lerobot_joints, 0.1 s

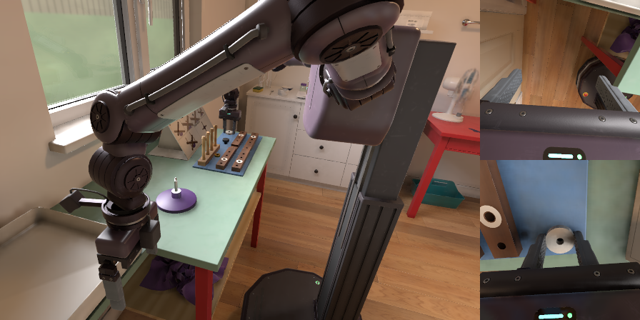R joints 77 56 -122 38 -54 27 -1, 463 -617 21, 0 0 -100, 100 -9 0, 40. L joints -38 118 8 100 -55 16 116, 424 462 156, 0 0 -100, 0 -100 0, 110. Torso joints 769. Base. Camera 212 782 568, 11 -89 -45, -98 -16 7
{"right_j1.pos": 76.9, "right_j2.pos": 56.0, "right_j3.pos": -122.3, "right_j4.pos": 38.5, "right_j5.pos": -54.1, "right_j6.pos": 26.8, "right_j7.pos": -1.4, "right_grip.pos": 37, "left_j1.pos": -37.6, "left_j2.pos": 117.9, "left_j3.pos": 8.5, "left_j4.pos": 99.7, "left_j5.pos": -54.5, "left_j6.pos": 16.3, "left_j7.pos": 116.4, "left_grip.pos": 100, "t1.pos": 768.9, "forward.pos": 0.0, "left.pos": 0.0, "turn_left.pos": 0.0}

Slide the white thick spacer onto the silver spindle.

{"right_j1.pos": 79.7, "right_j2.pos": 57.9, "right_j3.pos": -122.2, "right_j4.pos": 41.3, "right_j5.pos": -56.2, "right_j6.pos": 25.2, "right_j7.pos": -2.1, "right_grip.pos": 28, "left_j1.pos": -37.5, "left_j2.pos": 117.8, "left_j3.pos": 8.4, "left_j4.pos": 99.8, "left_j5.pos": -54.5, "left_j6.pos": 16.3, "left_j7.pos": 116.4, "left_grip.pos": 100, "t1.pos": 769.0, "forward.pos": 0.0, "left.pos": 0.0, "turn_left.pos": 0.0}
